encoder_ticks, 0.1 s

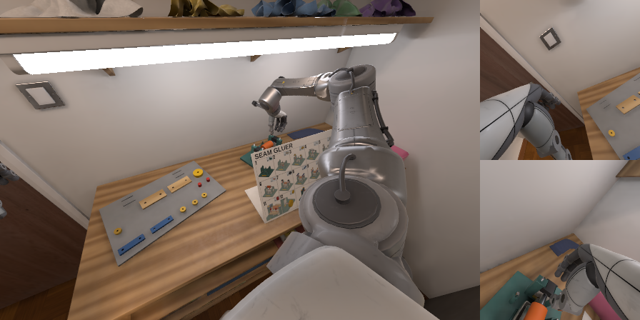R joints 69 89 -90 63 -108 67 -92, 556 -755 175, 0 0 -100, 2 -100 0, 33, tips 14 25 134, 25 75 135, 6 75 135, -11 76 131. L joints 75 57 -53 123 61 -95 77, 634 151 362, 0 0 -100, -100 0 0, 104, tips 9 10 133, 25 -112 135, 6 -113 135, -11 -113 131. Torso joints 748. Base. Head -44 41. Camera 116 -60 654, 54 -53 -66, -70 -72 0
2837,3061,1029,2769,818,2815,1000,33,14,25,134,25,75,135,6,75,135,-11,76,131,2897,2693,1447,3452,2740,966,2919,104,9,10,133,25,-112,135,6,-113,135,-11,-113,131,748,0,0,2048,1546,2514

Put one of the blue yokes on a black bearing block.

2841,3061,1031,2768,820,2821,997,33,14,26,134,25,75,135,6,75,135,-11,76,131,2898,2692,1447,3451,2739,966,2919,104,9,10,133,25,-112,135,6,-113,135,-11,-113,131,748,0,0,2048,1546,2514
